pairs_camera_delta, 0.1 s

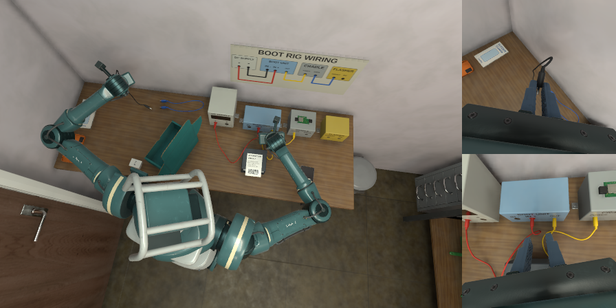R 172 -95 1252, -3 -24 97, 100 -7 2, 25. L -458 -296 1096, -32 -29 90, 85 -51 14, 11. Base. Camera 1322, 0 -32 -95

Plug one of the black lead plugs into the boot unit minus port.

R: position x=+0 y=+0 z=+0 | L: position x=+2 y=-10 z=-58 rotation rx=+6.3 ry=+1.3 rz=+10.2 grip=-10 | base forward=+0 left=+0 turn_left=+0.0
